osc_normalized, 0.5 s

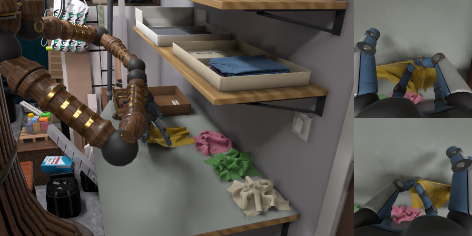R 536 6 872, 10 6 -99, 52 85 10, 0, tips 0 -1 177, 115 0 177, 2 17 175, -116 0 177. L 550 182 864, 8 -5 -100, -48 88 -8, 0, tips 0 19 175, 116 0 177, 2 0 177, -116 0 177. Camera 379 -1275 1552, 21 89 -41, 98 -22 3

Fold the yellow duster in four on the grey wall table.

[-0.141, -0.042, 0.327, 0.072, -0.050, -0.002, 1.00, 0.000, 0.000, 0.000, 0.000, 0.000, 0.000, 0.000, 0.000, 0.000, 0.000, 0.000, 0.000, -0.141, -0.033, 0.344, -0.073, -0.058, -0.018, 1.00, 0.000, 0.000, 0.000, 0.000, 0.000, 0.000, 0.000, 0.000, 0.000, 0.000, 0.000, 0.000]
